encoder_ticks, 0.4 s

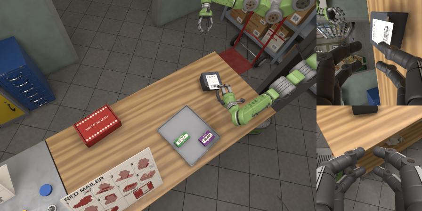R joints 25 35 54 1 102 -141 38, 599 -251 1008, 0 77 -64, 100 0 0, 11, tips 18 -14 146, 18 14 147, -18 14 147, -18 -14 147. L joints 33 22 49 20 129 -151 -37, 566 256 1007, 11 -92 -37, -4 37 -93, 23, tips 18 20 147, 18 -19 146, -18 -20 147, -18 20 146. Torso joints 724. Base. Camera 1009 891 2009, -5 -46 -88, -100 3 4
2338,2449,2662,2060,3206,447,2476,11,18,-14,146,18,14,147,-18,14,147,-18,-14,147,2418,2298,2608,2271,3518,328,1631,23,18,20,147,18,-19,146,-18,-20,147,-18,20,146,724,0,0,2048

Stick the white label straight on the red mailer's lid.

2338,2449,2662,2060,3206,447,2476,12,18,-14,146,18,14,147,-18,14,147,-18,-14,147,2415,2311,2500,2310,3447,389,1527,24,18,19,146,18,-20,146,-18,-20,146,-18,20,146,724,0,0,2048
